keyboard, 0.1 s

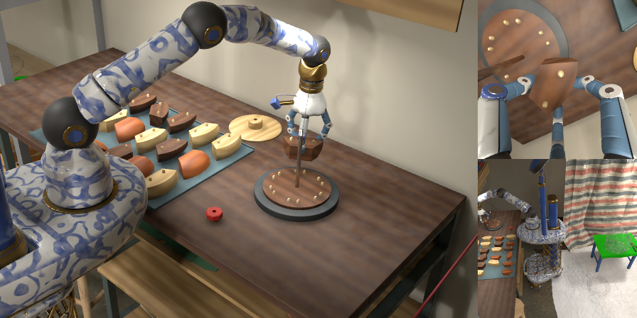R 183 801 1335, -2 100 -1, 30 1 96, 59, tips 0 -45 147, 30 16 146, -29 18 146. Base. Camera 918, 1 54 84, 100 -1 0

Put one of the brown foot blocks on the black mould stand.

> a1 f12 s1 x15
